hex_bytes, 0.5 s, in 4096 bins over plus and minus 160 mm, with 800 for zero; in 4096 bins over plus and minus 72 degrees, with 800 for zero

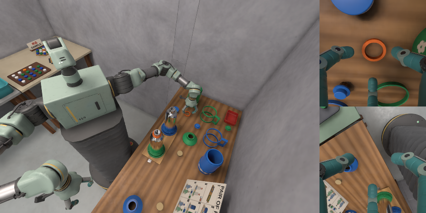R -317 729 115, 0 100 0, -3 0 100, 68, tips 0 -42 147, 36 21 147, -36 21 147. L 283 963 749, 0 100 0, -4 0 100, 68, tips 0 42 147, 37 -21 147, -36 -21 147. Base. Camera 1025, 3 78 63, 100 -4 0

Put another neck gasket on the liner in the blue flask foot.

8008008008008008008628008008008008008008008008007DE80F94F800800800846800800800800800800800800800800800800
